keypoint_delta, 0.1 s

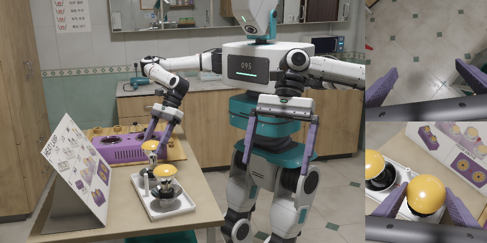R -134 474 1182, -43 82 -37, -66 -1 75, 79. L 204 356 754, -27 86 -43, -85 0 53, 128. Base. Camera 625, -1 30 95, 100 4 0

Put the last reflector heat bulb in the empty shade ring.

R501502500496500506504500497 L500500500 B500500500
